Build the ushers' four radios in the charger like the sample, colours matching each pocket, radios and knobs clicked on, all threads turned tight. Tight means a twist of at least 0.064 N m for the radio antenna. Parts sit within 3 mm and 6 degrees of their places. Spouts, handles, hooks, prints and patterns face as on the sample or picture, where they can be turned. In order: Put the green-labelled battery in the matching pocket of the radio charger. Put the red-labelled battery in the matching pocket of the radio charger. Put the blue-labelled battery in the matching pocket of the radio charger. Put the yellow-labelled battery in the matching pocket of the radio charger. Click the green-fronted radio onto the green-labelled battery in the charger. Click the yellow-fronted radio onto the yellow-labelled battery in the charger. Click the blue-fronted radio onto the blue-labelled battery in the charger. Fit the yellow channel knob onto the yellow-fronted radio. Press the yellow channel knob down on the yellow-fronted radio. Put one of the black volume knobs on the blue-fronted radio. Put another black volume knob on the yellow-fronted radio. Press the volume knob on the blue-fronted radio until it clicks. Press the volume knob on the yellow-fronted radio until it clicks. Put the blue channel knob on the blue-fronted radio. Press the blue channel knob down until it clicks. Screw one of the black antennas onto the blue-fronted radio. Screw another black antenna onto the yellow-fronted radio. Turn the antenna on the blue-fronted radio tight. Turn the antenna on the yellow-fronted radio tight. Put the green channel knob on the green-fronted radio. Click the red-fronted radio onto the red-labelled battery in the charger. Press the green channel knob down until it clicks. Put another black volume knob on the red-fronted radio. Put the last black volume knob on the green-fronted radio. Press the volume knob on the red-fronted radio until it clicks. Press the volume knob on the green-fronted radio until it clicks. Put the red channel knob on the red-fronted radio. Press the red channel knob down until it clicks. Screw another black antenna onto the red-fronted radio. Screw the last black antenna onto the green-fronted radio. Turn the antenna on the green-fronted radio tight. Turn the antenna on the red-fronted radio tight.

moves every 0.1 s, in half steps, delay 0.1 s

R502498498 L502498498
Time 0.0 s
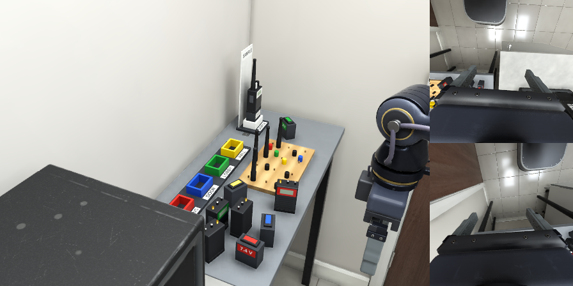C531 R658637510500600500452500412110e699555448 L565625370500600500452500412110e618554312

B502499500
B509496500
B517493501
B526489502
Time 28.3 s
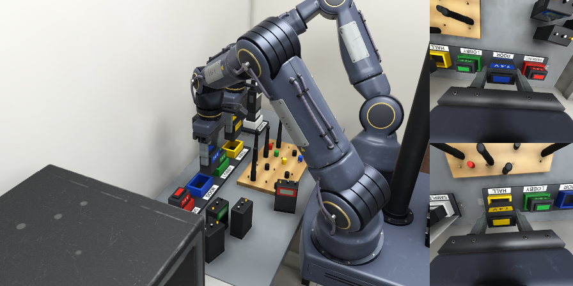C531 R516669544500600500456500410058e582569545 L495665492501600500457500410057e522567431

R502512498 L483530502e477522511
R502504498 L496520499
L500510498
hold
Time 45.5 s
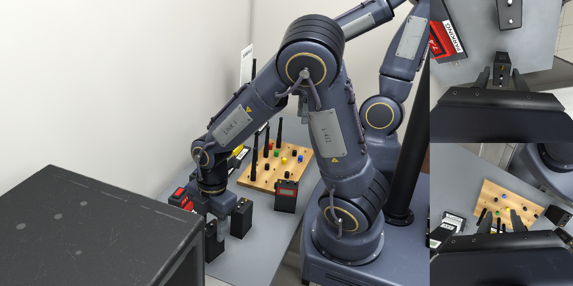C531 R568654531500600500507500400040e635555525 L500678432500600500573500432050e537557403

L502508500
hold
hold
L502498498500500500460
L500498498500500500460
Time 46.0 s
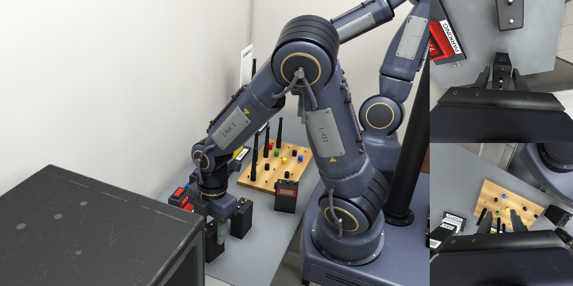C531 R569654531500600500507500400040e635555525 L500679432500600500573500432050e536557404

L500498498500500500460
L502498500500500500460
hold
hold
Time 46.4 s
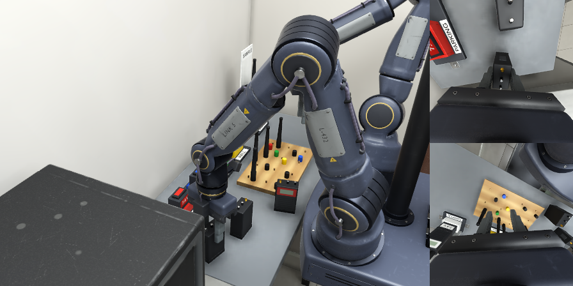C531 R569654531500600500507500400040e635555525 L500679432500600499573500432035e536557404

L502496498
L502484498
L502466500502502500500
L505438505502504500500
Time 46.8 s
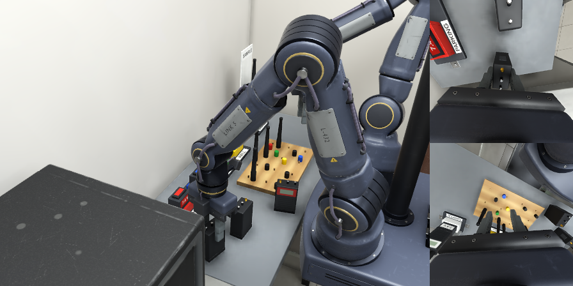C531 R568654531500600500507500400040e635555525 L500676432500600500573500432035e539556402

L512416509500508500500
L522406519500516500500
L534404532500526500500
L542420540500534500500
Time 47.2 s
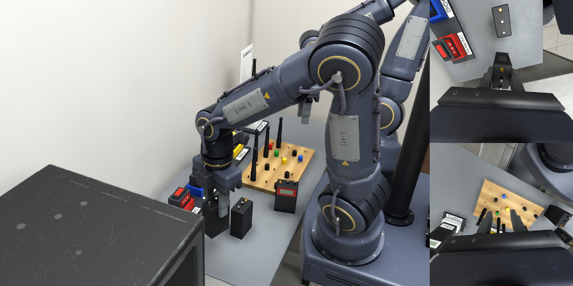C531 R569654531500600500507500400040e635555525 L504657436500600500564500423035e552554392

L544436543500538500500
L543450547500538500500
L543458547500538500500
L540466548500538498500
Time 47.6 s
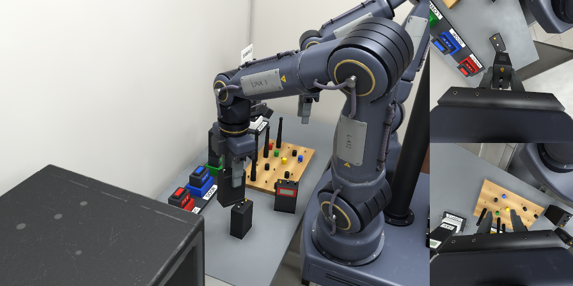C531 R569654531500600500507500400040e635555525 L513645446499600500540500408035e556554389

L536474547500538498500
L534478549500540500500
L532482548500538500500
L530484548500538500500
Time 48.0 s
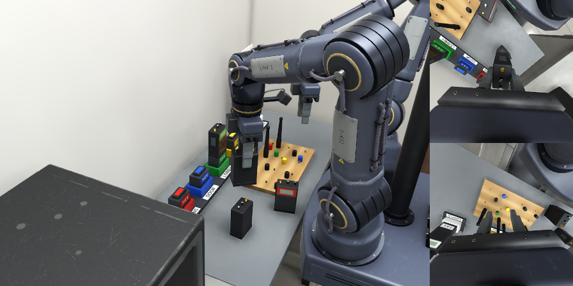C531 R569654531500600500507500400040e635555525 L521640457500600500511500401035e554554392

L528486547500538500500
L526488549500538500500
L523492550500538500500
L521494550502538500500
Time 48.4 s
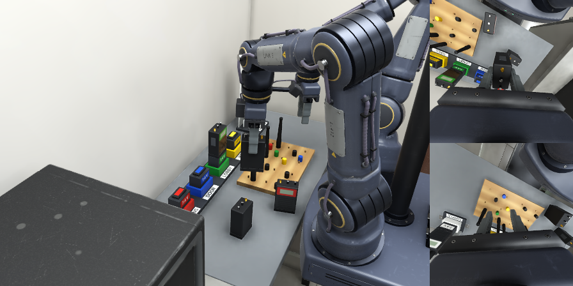C531 R569654531500600500507500400040e635555525 L526638468500600499483499402035e550553399

L520494550502540500500
L518494549500538500500
L516496549500538500500
L513498550500538500500
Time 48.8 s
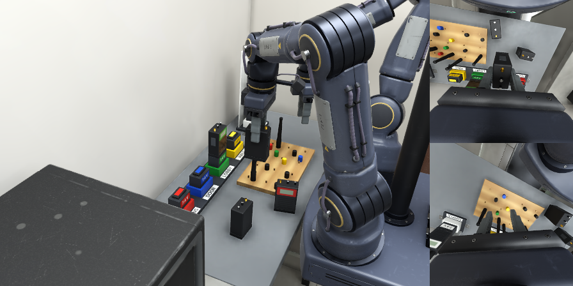C531 R569654531500600500507500400040e635555525 L529638480500600500454499411035e546553408

L511498550500538500500
L509500549502538500500
L505500548502538500500
L505500552500538500500
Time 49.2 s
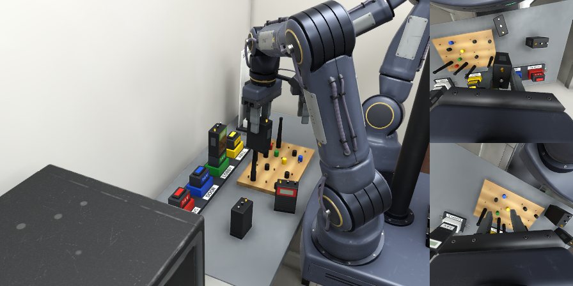C531 R569654531500600500507500400040e635555525 L531638491500600500430500428035e542555417

L503500552500538500500
L501502551500538500500
L499502551500538500500
L496502552502538500500
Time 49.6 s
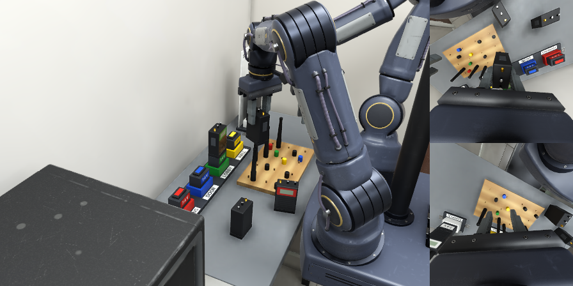C531 R569654531500600500507500400040e635555525 L531639503500600499413499451035e538558428

L494502552502538500500
L492504554500538500500e472526549
L490506553500538500500e474530550
L486506554500538500500
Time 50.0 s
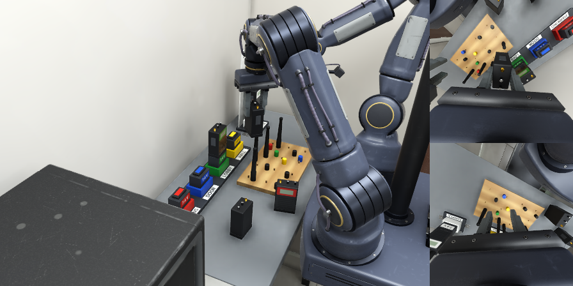C531 R569654532500600500507500400040e635555525 L528640515500600499402500478035e533563439

L486506554502540500500
L484508554502538500500
L480512553500538500500
L477514554500538500500
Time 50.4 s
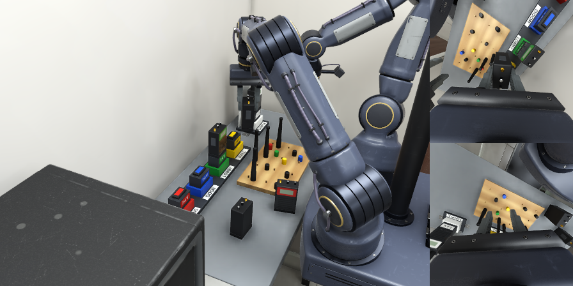C531 R569654531500600500507500400040e635555525 L524643527500600499400500508035e530571450

L477518556502538500500
L475522554502538500500
L477526548500534500500
L481532541500528500500
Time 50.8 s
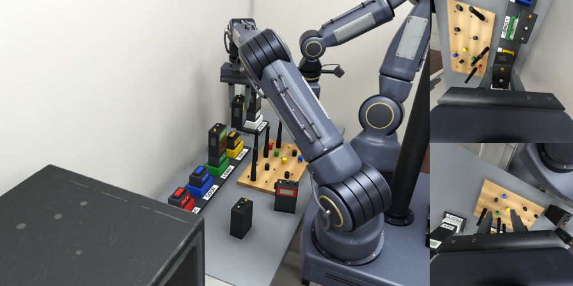C531 R569654532500600500507500400040e635555525 L519648539500600499406500535035e527581462

L483536529502522500500
L491532514502512500500
L497524503
L500512498
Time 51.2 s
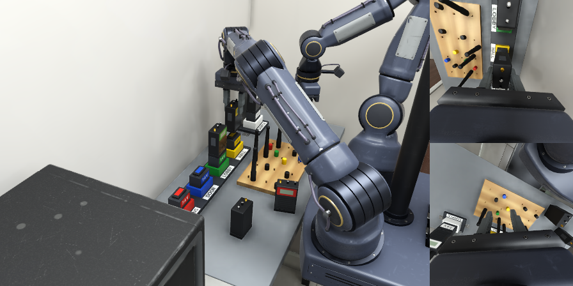C531 R569654532500600500507500400040e635555525 L516655544500600500410500544035e526587467

L501506496
hold
hold
L500496498
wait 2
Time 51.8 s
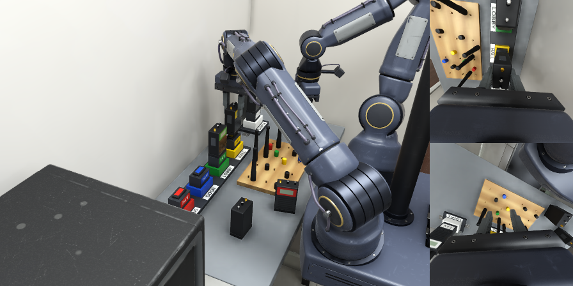C531 R569654532500600500507500400040e635555525 L516656544500600500410500544035e526587467

L503506497
L501512496
L500512498
L500508498
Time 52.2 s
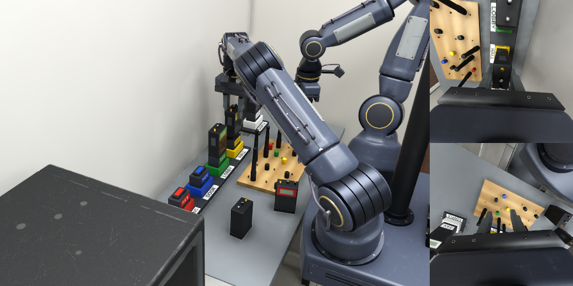C531 R569654532500600500507500400040e635555525 L516659544500600500410500544035e526588467

L501506496
L501504496
L500506498
L500508498
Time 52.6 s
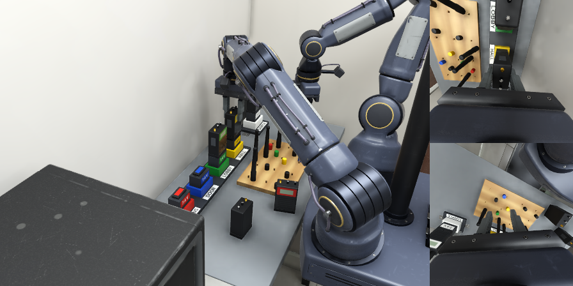C531 R569654532500600500507500400040e635555525 L516661544500600500410500544035e525588467

hold
hold
L500516498
L500528498
L500534498
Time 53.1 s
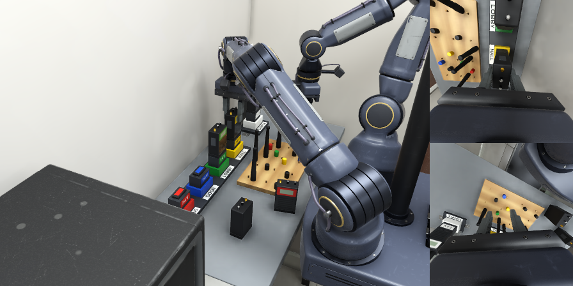C531 R569654531500600500507500400040e635555525 L516661544500600500410500544035e525589467

L500538498
hold
L500538498
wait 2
L500518498
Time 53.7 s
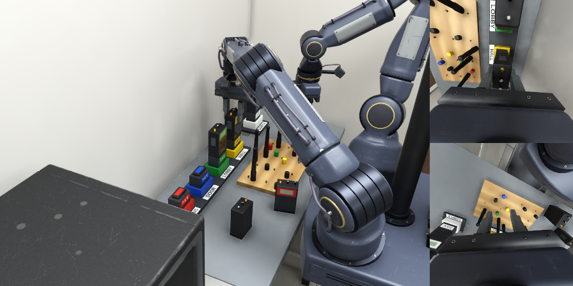C531 R569654531500600500507500400040e635555525 L516661544500600501410500544035e525589467

L500504498498500500511
L500500498
hold
hold
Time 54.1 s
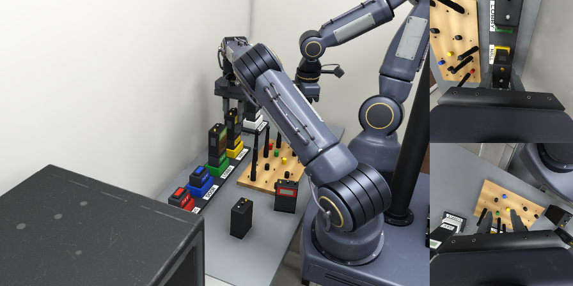C531 R569654532500600500507500400040e635555525 L516661544500600500410500544046e525589467

L503498497
hold
R499502496500500500486 L500496498
R494510492500498500500 L500486498
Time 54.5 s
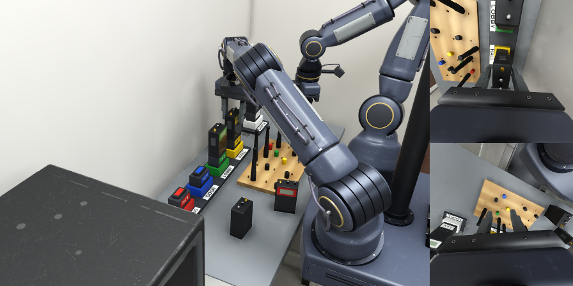C531 R569654531500600500507500400040e635555525 L516661544500600500410500544046e525589467

R484520488500494500500 L500472498
R469538481502486500500 L501450496
R458558476502482500500 L501434488502502500504
R458572476500482500500 L502446453
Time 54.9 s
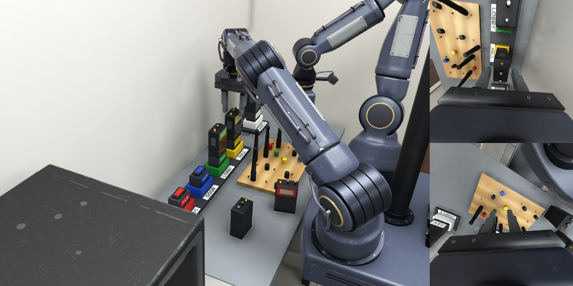C531 R562662528500600500515500401026e623555531 L516652543500600500410500544046e527585466

R464580478500484502500 L502466418500502500500
R479572483500490502500 L503488398
R492558492 L503500394500502500500e480452407
R497540495 L503506394
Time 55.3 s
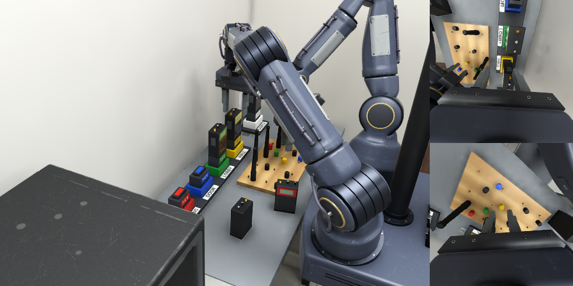C531 R557678525500600500523500403026e604559539 L517648523500600501411499546050e524573446

R500526498 L503508396498504500500
R502514498 L503510394
L503512394
L502514392500502500500
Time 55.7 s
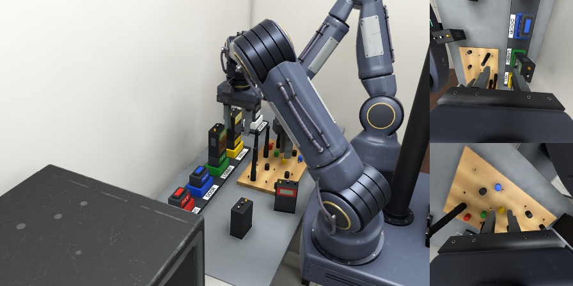C531 R557682525500600500523500403026e600560540 L517650501499600500412499547050e525565427

L503516394500504500500
R500500500 L505516398
R500500500 L503518398498502500500
L501520396498502500500
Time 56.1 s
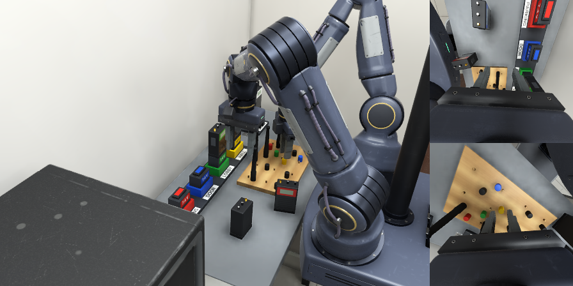C531 R557682525500600500523500403026e600560540 L518654479499600500413499549050e531560410

L503522398
L504524409500502500500
L504528419500504500500
L502530437
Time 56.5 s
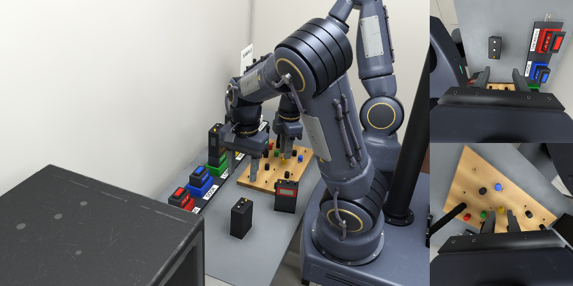C531 R557682525500600500523500403026e600560540 L519660458500600501414499551050e540557397

L502530455
L501526476
L502520490
L502512498
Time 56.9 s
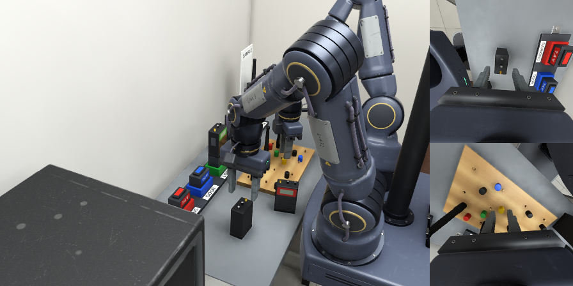C531 R557682525500600500523500403026e600560540 L519666452500600500414500551050e540557395

hold
L500500500
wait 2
L502500498
hold
L502508498
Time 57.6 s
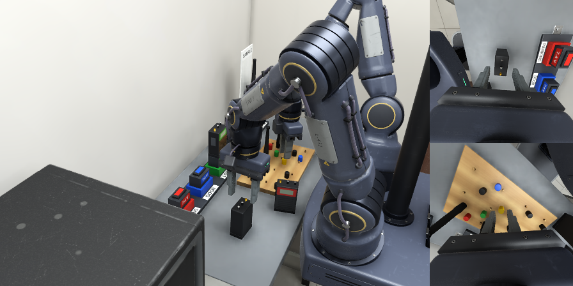C531 R557682525500600500523500403026e600560540 L519667452500600500414500551050e540557396

L502520500500502500500
R502506500 L500534498
R502514500 L502542498
R502522498 L502538498
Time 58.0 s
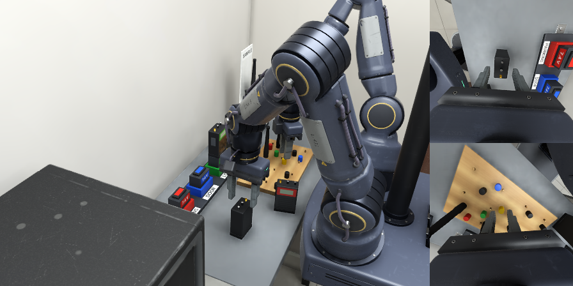C531 R557683525500600500523500403026e598561540 L519672452500600500414500552050e534559399

R503526497 L502532498
R502522498e475512511 L500524498
R502516498e481510510 L502516498500500500500
R500508500e489506504 L502506498
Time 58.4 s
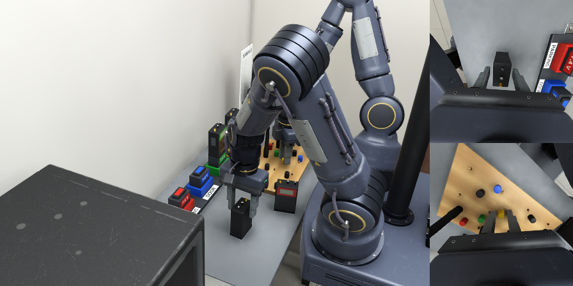C531 R557688525500600500523500403026e593563542 L519679452500600500414500552050e530561402

R502502500e496502501
Re500502500
R502500498500498500474 L502500500500500500460
L502500500500500500460
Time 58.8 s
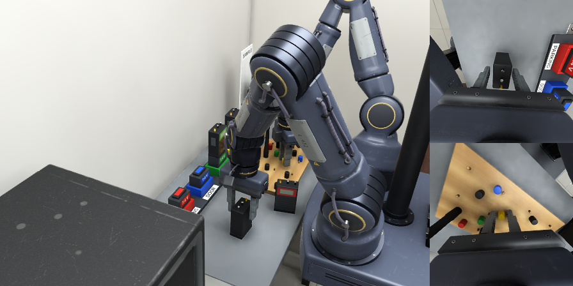C531 R557689525500600500524500403026e592563542 L519679452500600500414500552050e529561403

L500498500500500500460
hold
L502498498500500500460
hold
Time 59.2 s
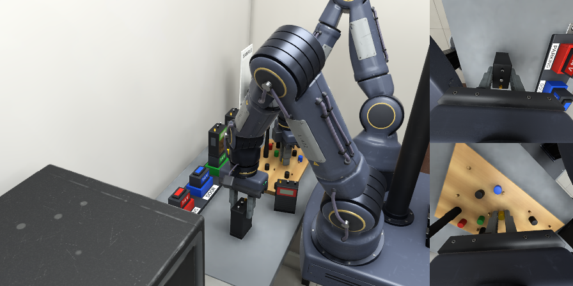C531 R557689525500600500524500403014e592563542 L519679452500600500414500552035e529561403

R500496498
R500484498 L502488498
R500470500 L502474498
R496448499500498500500 L500452500
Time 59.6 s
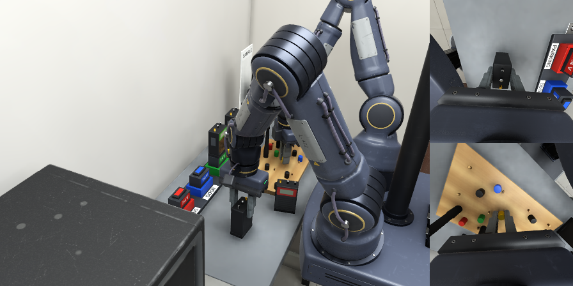C531 R557686525500600500524500403014e596562542 L519677452500600500414500552035e531560401

R489428495500494500500 L500434500
R472412489500488500500 L500420500
R456410486500480500500 L502420498
R441412489500472500500 L502436500
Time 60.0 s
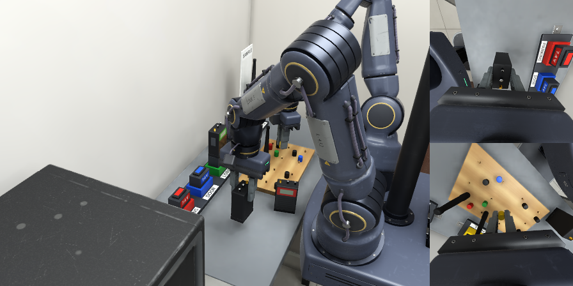C531 R551668523500600500533500405014e607558538 L519661452500600500414500552035e543556394

R432424493500466500500 L502462500500492500500
R428436500500464500500 L500482500500454500500
R433446507500462500500 L500494500500414500500
R436452518500462500500 L502498498500394500500
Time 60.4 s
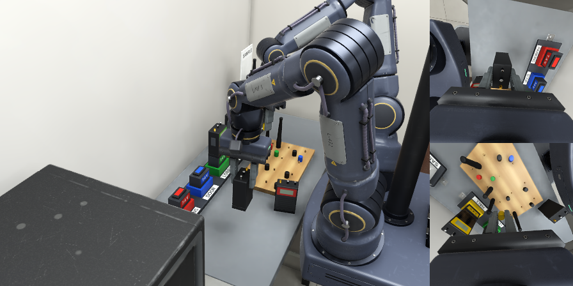C531 R535654523500600500557500418014e603558538 L519656452500600500402500520035e547555392

R442460528500464500500 L502498498500394500500
R446464541500462502500 L502498498500390500500
R452468549502462502500 L502498500500392500500
R457474556502464500500 L502498500500390500500
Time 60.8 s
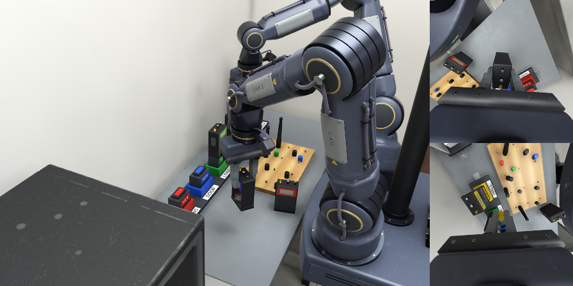C531 R523646531500600500578500437014e597562542 L519656452500600500418500443035e548555393

R465482556502468500500 L502498498500392500500
R474496552500474500500 L502498498500392500500
R484508542500480500500 L502498498500392500500
R492516527502488500500 L502498500500390500500
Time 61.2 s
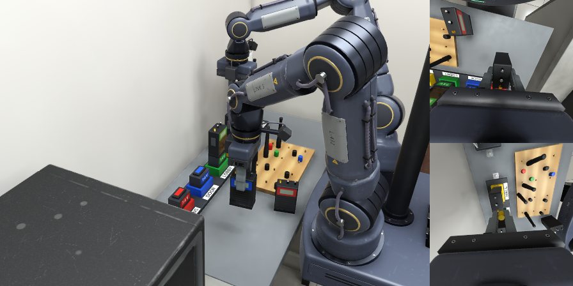C531 R517644542501600500589499454014e592565546 L519656452500600500485500401035e548555393

R498518510 L500498500500396500500
R500512500 L496496507500432500500
R502504498 L490494516500470500500
L478492532500478500500
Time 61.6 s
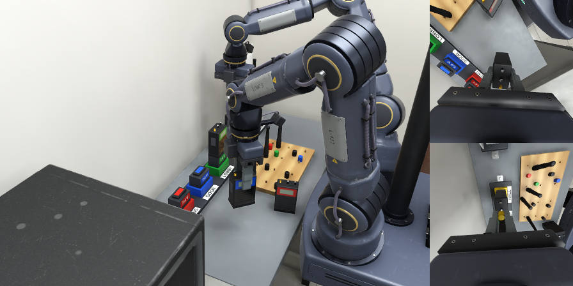C531 R516647543500600501590500456014e591566546 L517656454500600500537500407035e547555395

L469488546500474500500
L462486557500470502500
L458486566502464502500e452514549
L456486568502464500500
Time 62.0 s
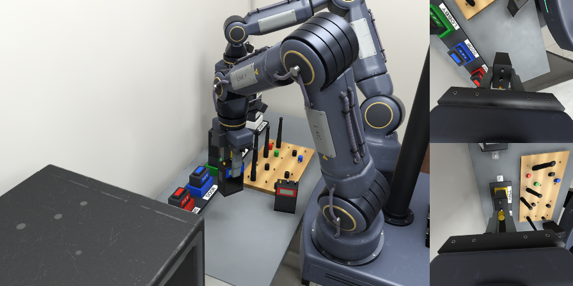C531 R516647544500600501590500455014e591566546 L509653466500600500557500418035e538556404

L456486568500464500500
L455486570500464500500
L456488568502464500500
L459494563502464502500
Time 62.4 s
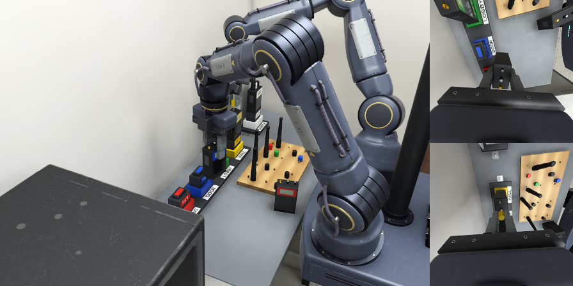C531 R516647544500600501590500455014e591566546 L499651481501600500577499437035e530560416

L462500559500468502500
L469508546500474500500
L478516534502480500500
L488520518
